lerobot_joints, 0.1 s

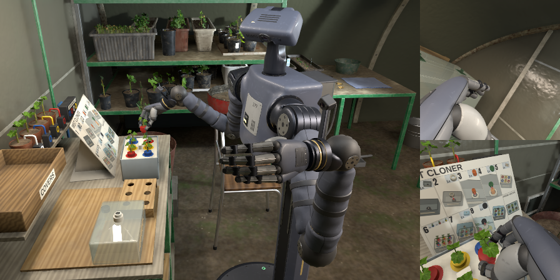R joints -10 29 37 125 32 -78 57, 448 -472 190, 49 32 -81, 55 -83 0, 13, tips 15 28 124, 16 67 125, 6 45 63, -10 42 56, -22 41 51. L joints 9 39 72 132 73 -79 61, 360 486 530, 86 -49 -13, -50 -79 -36, 96, tips 15 12 123, 21 -106 124, 4 -106 125, -13 -107 122, -28 -104 102. Torso joints 761. Base. Camera 564 1028 828, -25 -87 -43, -96 27 0
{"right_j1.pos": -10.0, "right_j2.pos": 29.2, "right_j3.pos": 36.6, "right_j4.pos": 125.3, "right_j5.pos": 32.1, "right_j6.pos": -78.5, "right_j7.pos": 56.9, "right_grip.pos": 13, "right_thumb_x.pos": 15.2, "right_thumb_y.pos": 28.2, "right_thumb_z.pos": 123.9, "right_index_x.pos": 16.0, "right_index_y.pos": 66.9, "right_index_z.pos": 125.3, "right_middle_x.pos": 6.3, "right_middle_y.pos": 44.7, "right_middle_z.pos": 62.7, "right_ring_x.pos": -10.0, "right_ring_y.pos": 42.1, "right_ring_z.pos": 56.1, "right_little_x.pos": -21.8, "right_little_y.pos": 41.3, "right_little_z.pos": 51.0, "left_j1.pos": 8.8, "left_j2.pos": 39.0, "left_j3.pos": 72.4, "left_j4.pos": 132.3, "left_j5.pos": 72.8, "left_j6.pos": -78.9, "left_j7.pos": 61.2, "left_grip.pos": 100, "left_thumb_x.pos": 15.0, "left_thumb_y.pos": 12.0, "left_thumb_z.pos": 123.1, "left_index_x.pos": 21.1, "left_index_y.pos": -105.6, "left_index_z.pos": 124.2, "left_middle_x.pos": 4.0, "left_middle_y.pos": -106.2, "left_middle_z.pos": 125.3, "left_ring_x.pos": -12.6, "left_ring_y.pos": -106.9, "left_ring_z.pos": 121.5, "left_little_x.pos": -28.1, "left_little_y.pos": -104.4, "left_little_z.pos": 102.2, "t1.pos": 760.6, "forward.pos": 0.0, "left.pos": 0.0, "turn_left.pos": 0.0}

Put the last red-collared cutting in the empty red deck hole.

{"right_j1.pos": -14.2, "right_j2.pos": 27.0, "right_j3.pos": 39.7, "right_j4.pos": 124.2, "right_j5.pos": 33.8, "right_j6.pos": -74.3, "right_j7.pos": 53.3, "right_grip.pos": 0, "right_thumb_x.pos": 16.0, "right_thumb_y.pos": 36.9, "right_thumb_z.pos": 121.5, "right_index_x.pos": 16.7, "right_index_y.pos": 58.1, "right_index_z.pos": 122.6, "right_middle_x.pos": 6.3, "right_middle_y.pos": 44.2, "right_middle_z.pos": 63.3, "right_ring_x.pos": -10.2, "right_ring_y.pos": 42.4, "right_ring_z.pos": 55.8, "right_little_x.pos": -21.3, "right_little_y.pos": 41.0, "right_little_z.pos": 51.3, "left_j1.pos": 8.8, "left_j2.pos": 39.0, "left_j3.pos": 72.2, "left_j4.pos": 132.2, "left_j5.pos": 72.7, "left_j6.pos": -78.8, "left_j7.pos": 61.2, "left_grip.pos": 100, "left_thumb_x.pos": 15.0, "left_thumb_y.pos": 12.0, "left_thumb_z.pos": 123.1, "left_index_x.pos": 21.1, "left_index_y.pos": -105.6, "left_index_z.pos": 124.2, "left_middle_x.pos": 4.0, "left_middle_y.pos": -106.2, "left_middle_z.pos": 125.3, "left_ring_x.pos": -12.6, "left_ring_y.pos": -106.9, "left_ring_z.pos": 121.5, "left_little_x.pos": -28.2, "left_little_y.pos": -104.4, "left_little_z.pos": 102.2, "t1.pos": 760.7, "forward.pos": 0.0, "left.pos": 0.0, "turn_left.pos": 0.0}
